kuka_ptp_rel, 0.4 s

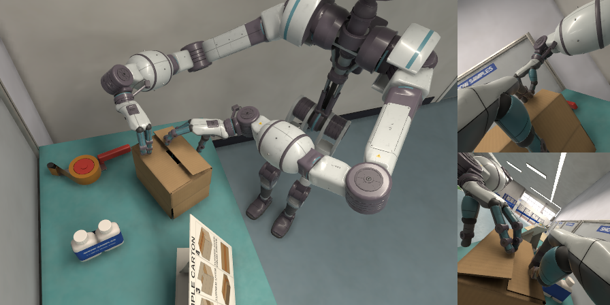R joints 33 47 -6 90 100 -76 -58, 669 -365 209, 19 37 -91, 38 83 42, 0, tips 19 55 151, 27 65 155, 6 62 154. L joints 85 14 -106 114 -5 -61 94, 553 -293 187, 43 -38 -82, -62 53 -57, 119, tips 22 13 152, 30 -129 154, 6 -128 155. Torso joints 563. Base. Camera 1120 206 1137, -54 -29 -79, -60 79 11

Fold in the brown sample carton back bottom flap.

R: PTP_REL {A1 -0.02, A2 0.02, A3 0.01, A4 0.09, A5 -0.01, A6 0.03, A7 0.05}
R: SET_thumb({thumb_x -2.7, thumb_y -17.5, thumb_z 7.7})
R: SET_index({index_x 1.1, index_y 12.4, index_z 6.6})
R: SET_middle({middle_x -1.9, middle_y 5.9, middle_z 3.6})
L: PTP_REL {A1 -0.40, A2 0.12, A3 -0.03, A4 -1.13, A5 -0.75, A6 1.55, A7 0.06}
L: SET_middle({middle_x -0.2, middle_y -2.6, middle_z -0.1})
